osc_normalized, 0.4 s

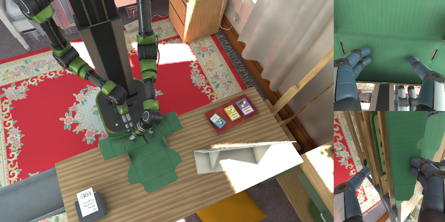R 449 -50 873, 63 0 -78, 78 0 63, 88, tips 0 -52 146, 12 54 146, -12 53 146. L 556 -6 879, 1 1 -100, 0 -100 -1, 80, tips 0 49 146, 12 -48 147, -12 -48 147. Base. Camera 1016 -72 2198, -38 18 -91, 39 92 1

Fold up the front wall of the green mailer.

[0.000, 0.000, 0.000, 0.000, 0.000, 0.000, -0.34, 0.000, 0.000, 0.000, 0.000, -0.033, 0.005, 0.000, -0.019, -0.003, 0.000, 0.000, 0.000, 0.000, 0.000, 0.000, -0.26, 0.000, 0.000, 0.000, 0.000, 0.000, 0.000, 0.000, 0.000, 0.000, 0.000, 0.000, 0.000]
